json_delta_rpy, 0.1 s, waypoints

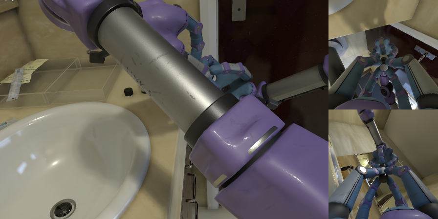R 519 37 908, 0 77 64, 69 -47 56, 20, tips 0 -19 178, 19 -2 179, 2 20 179, -20 2 178. L 517 96 955, 2 -76 -65, 97 -14 19, 19, tips 0 21 176, 19 -1 176, -1 -17 176, -19 2 176. Camera 202 471 1161, 62 -58 -53, -72 -68 -11

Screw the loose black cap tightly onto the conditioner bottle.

{"right": {"position": {"x": -0.4, "y": 0.2, "z": 0.0}, "rotation": {"roll": -0.1, "pitch": 0.5, "yaw": 0.5}, "grip": 0.03, "thumb": {"thumb_x": 0.0, "thumb_y": 22.4, "thumb_z": -13.5}, "index": {"index_x": -30.9, "index_y": 6.4, "index_z": -20.0}, "middle": {"middle_x": -8.3, "middle_y": -33.1, "middle_z": -22.1}, "ring": {"ring_x": 29.2, "ring_y": -7.7, "ring_z": -19.2}}, "left": {"position": {"x": 0.2, "y": -0.6, "z": -1.0}, "rotation": {"roll": 0.6, "pitch": 7.2, "yaw": 6.3}, "grip": 0.02, "thumb": {"thumb_x": -1.0, "thumb_y": -9.3, "thumb_z": -5.3}, "index": {"index_x": -14.0, "index_y": 11.5, "index_z": -9.0}, "middle": {"middle_x": 7.5, "middle_y": 10.5, "middle_z": -6.0}, "ring": {"ring_x": 15.7, "ring_y": -11.5, "ring_z": -9.1}}}
